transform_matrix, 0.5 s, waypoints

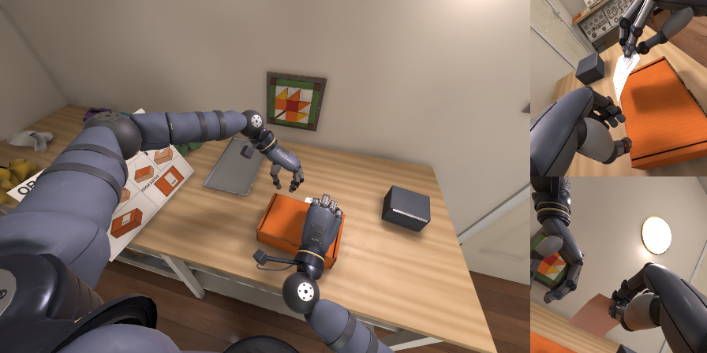R 484 19 195, 88 -2 -47, 47 -1 88, 0, tips 16 41 124, 22 51 126, 5 53 124, -12 47 121, -27 50 110. L 551 130 146, -13 -8 -99, -15 99 -6, 24, tips 15 -27 124, 21 -66 125, 4 -66 125, -13 -67 122, -27 -70 110. Base. Camera 124 30 659, 63 25 -73, 37 -93 0
right matrix: 0.020 0.466 0.885 0.484 1.000 -0.007 -0.019 0.019 -0.003 0.885 -0.466 0.195; gripper: 0.000; thumb: 0.016 0.041 0.124; index: 0.022 0.051 0.126; middle: 0.005 0.053 0.124; ring: -0.012 0.047 0.121; little: -0.027 0.050 0.110
left matrix: -0.980 -0.150 -0.131 0.551 -0.141 0.987 -0.075 0.130 0.141 -0.055 -0.988 0.146; gripper: 0.024; thumb: 0.015 -0.027 0.124; index: 0.021 -0.066 0.125; middle: 0.004 -0.066 0.125; ring: -0.013 -0.067 0.122; little: -0.027 -0.070 0.110
base: 0.000 0.000 0.000

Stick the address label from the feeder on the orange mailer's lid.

right matrix: 0.018 0.468 0.884 0.470 1.000 -0.007 -0.017 0.034 -0.002 0.884 -0.468 0.143; thumb: 0.018 0.052 0.120; index: 0.020 0.043 0.123; middle: 0.005 0.048 0.122
left matrix: -0.983 -0.116 -0.141 0.543 -0.109 0.992 -0.054 0.109 0.146 -0.038 -0.989 0.141; thumb: 0.015 -0.027 0.125; middle: 0.004 -0.066 0.126; little: -0.028 -0.069 0.110
